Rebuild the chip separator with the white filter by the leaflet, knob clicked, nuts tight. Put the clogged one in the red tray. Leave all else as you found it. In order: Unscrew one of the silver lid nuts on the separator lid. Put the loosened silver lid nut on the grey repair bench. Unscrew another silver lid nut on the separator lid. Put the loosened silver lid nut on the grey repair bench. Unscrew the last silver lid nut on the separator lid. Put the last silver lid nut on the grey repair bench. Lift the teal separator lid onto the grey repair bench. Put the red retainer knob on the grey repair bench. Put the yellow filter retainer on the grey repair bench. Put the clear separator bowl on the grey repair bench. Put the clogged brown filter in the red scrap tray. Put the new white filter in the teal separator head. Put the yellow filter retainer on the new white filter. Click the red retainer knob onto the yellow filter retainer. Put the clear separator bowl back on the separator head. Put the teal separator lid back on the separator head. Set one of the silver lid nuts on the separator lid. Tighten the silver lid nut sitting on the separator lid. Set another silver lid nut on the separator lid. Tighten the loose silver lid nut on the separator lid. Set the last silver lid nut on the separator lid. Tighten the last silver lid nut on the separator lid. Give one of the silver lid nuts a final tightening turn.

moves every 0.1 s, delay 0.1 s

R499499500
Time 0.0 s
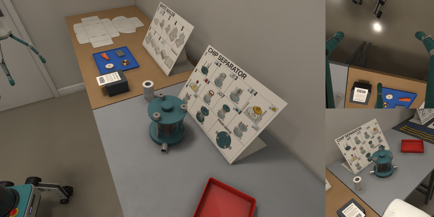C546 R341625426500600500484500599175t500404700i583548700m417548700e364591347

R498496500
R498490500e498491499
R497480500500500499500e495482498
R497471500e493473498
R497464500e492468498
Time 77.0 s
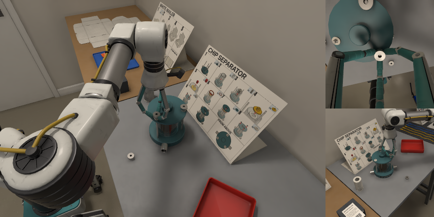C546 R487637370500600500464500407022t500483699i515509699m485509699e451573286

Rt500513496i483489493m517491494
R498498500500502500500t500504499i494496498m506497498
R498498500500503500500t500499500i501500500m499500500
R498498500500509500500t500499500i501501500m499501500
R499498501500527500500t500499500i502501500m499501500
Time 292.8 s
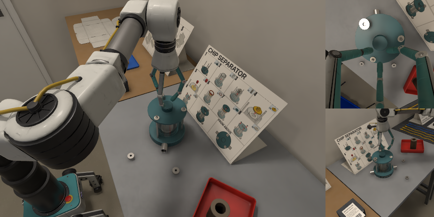C546 R498626369501600500581500442036t500476699i521512699m478513700e451564292

R513499432499452500500
R513501432499452500500
R512510435499452500500
R512521440499452500500
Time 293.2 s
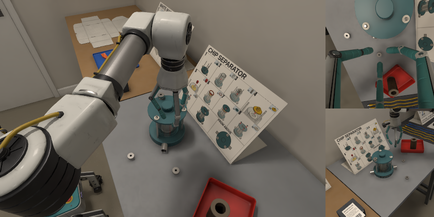C546 R502627351501600500599499483036t500476699i521512699m478513700e447566277

R509538451499452500500
R507551463499452500500e490523474
R504561476499452500500e493524482
R502565486500452500500e497524491
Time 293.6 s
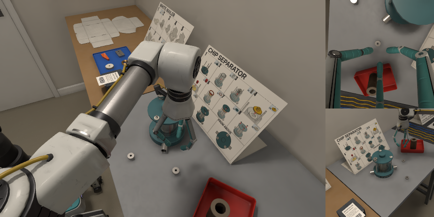C546 R505641337500600500594500534036t500476699i521512699m478513700e444573268

R500567493500452500500e499525496
R499565497500452500500e500524499
R498557498500452500500
R498546500500455500500
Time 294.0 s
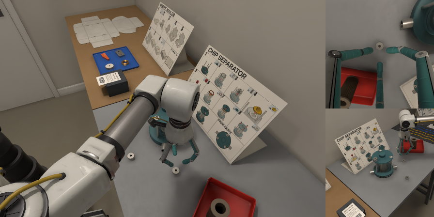C546 R505664335499600500559501581036t500476699i521512699m478513700e444580267

R499529500500467499500
R498515501500481499500
hold
hold
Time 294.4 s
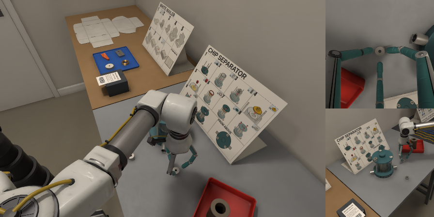C546 R505669335500600500540500592036t500476699i521512699m478513700e444584267

R499499500500499500500
hold
hold
hold
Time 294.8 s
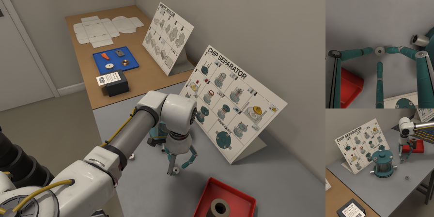C546 R505669335500600500539500592036t500476699i521512699m478513700e444584267

R498507501
R498516500
R498520500
R498518500
R498511501
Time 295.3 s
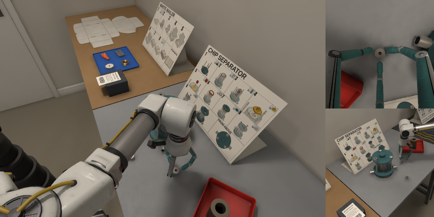C546 R505674335500600500539500592036t500476699i521512699m478513700e444586268

hold
hold
hold
hold
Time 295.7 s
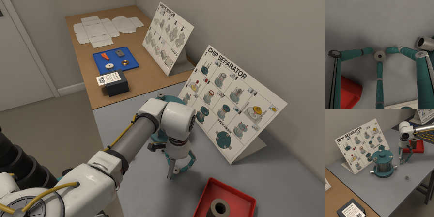C546 R505676335500600500539500592036t500476699i521512699m478513700e444587268

Rt500502500i498499500m503498499
Rt500504500i496498500m505497499
Rt500504500m504497500
Rt500504500i497498500m503498500
Rt500510497i488493496m512493496
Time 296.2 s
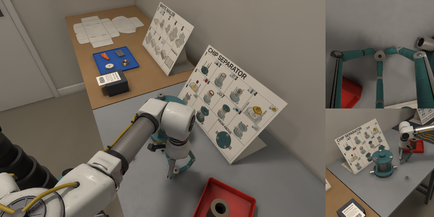C546 R505676335500600500539500592027t500480699i517510699m483510699e444587268

Rt500501500i499499500m501499500
Rt500508498i490494497m511494497
Rt500517494i478487491m522487491
Rt500524491i470483486m530483486
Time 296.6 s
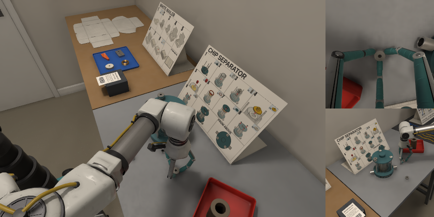C546 R505676335500600500539500592022t500482699i516509699m485509699e444587268

R499493501t500520493i474485489m525485489
R499487501t500517494i477486490m523486490
R499479501t500516495i478486491m522487491
R498475500t500515495i479486491m521487491e500489499
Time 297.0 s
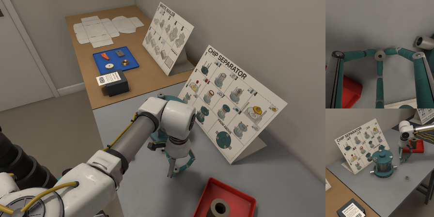C546 R505674335500600500539500592022t500483698i515510699m486509699e444586267

R498480500m520487491
Ri479487491
hold
hold
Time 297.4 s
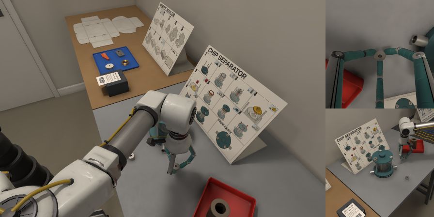C546 R505669335500600500539500592022t500483698i516510699m486509699e444583267

R499498500i478486490m521487491
hold
hold
hold
R497483503500476500500
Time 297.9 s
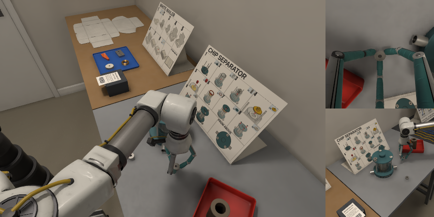C546 R505669335500600500539500592022t500483698i515509699m485509699e444583267

R496468506500452500500
R494450510500432500500
R492441513500424500500e501479502
R490436516500422500500e503478506
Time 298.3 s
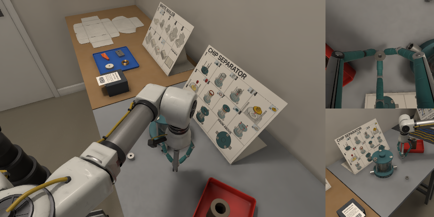C546 R504659337500600500492500600022t500483698i515509699m485509699e444579267

R490435519500421500500e503476508
R487438524499420500500e505477512
R483443531499420500500
R478454541499420500500
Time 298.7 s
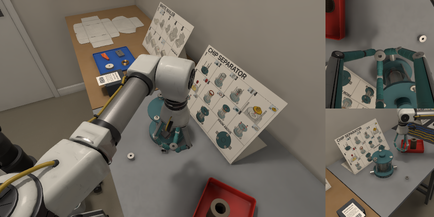C546 R501640343500600500420500559022t500483698i515509699m485509699e445572270

R475464548500420500500
R472476553500420500500e512491532
R472482554500420500500e511494532
R474488548500420500500t500516495i478485491m522487491e510496530
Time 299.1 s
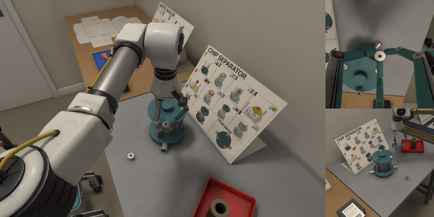C546 R493629359500600500406500467022t500483698i515509699m485509699e448568280

R478491540500424500500e508498526
R485495526500444500500
hold
R496498505
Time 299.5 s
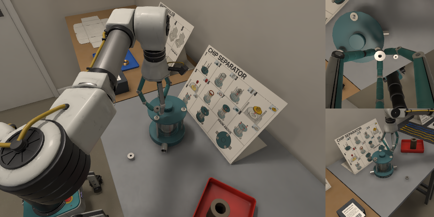C546 R488627369500600500447500415022t500483698i516509699m486509699e450568286

Rt500515495i479487491m520488491
hold
hold
R498508500500494500500i478486490
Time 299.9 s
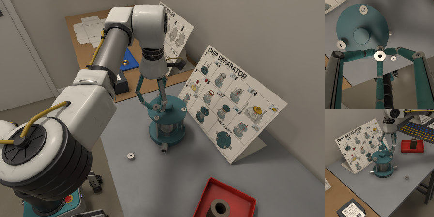C546 R487627370500600500450500414022t500483698i516509699m486509698e450568287

R498516499500489500500
R498521499500487500500t500516495i477486490m521487491
R498520500500488500500
R498516501500491500500
